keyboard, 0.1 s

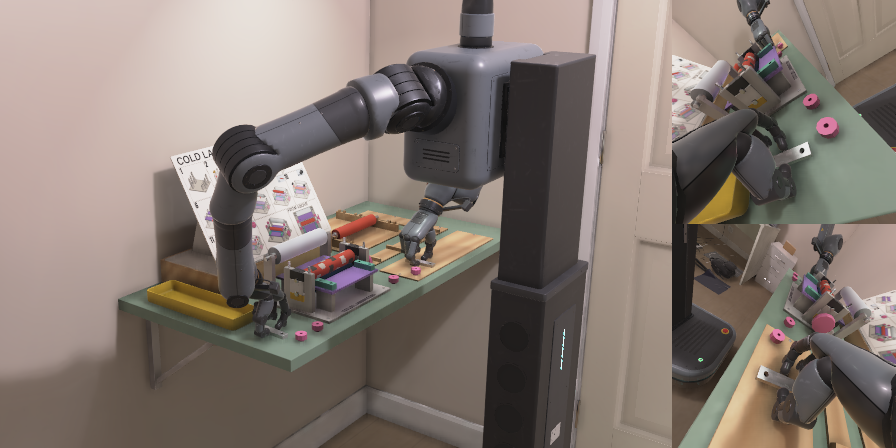R 213 799 2132, 0 100 0, -73 0 -68, 10, tips 17 27 107, 25 62 110, 6 45 64, -13 42 57. L -140 804 1726, 0 100 0, -44 0 -90, 10, tips 17 -27 107, 25 -62 109, 6 -45 63, -13 -42 57. Base. Camera 799, 0 31 95, 100 0 0

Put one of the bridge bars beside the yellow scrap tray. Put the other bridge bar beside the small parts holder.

R> r6 z10 index 0 1 0 middle 0 0 2 ring 0 -1 2 L> r6 z9 index 0 -1 0 middle 0 1 3 ring 0 0 2
